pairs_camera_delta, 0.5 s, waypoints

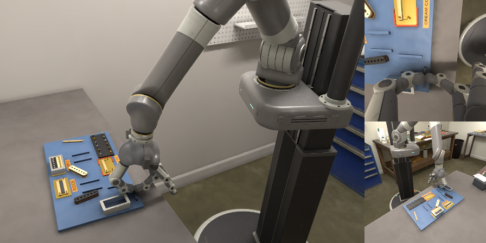R -141 200 962, -18 88 44, 90 -3 43, 0, tips 0 -12 158, 30 114 166, 0 8 161, -30 113 166. Base. Camera 1566, 4 -86 -51

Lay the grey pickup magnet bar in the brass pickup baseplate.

position x=-4 y=-13 z=+8 rotation rx=+0.4 ry=+0.3 rz=-0.5 thumb thumb_x=+0 thumb_y=+11 thumb_z=-7 index index_x=+0 index_y=-14 index_z=+9 middle middle_x=+0 middle_y=-19 middle_z=-12 ring ring_x=+0 ring_y=-15 ring_z=+9 | base forward=+0 left=+0 turn_left=+0.0
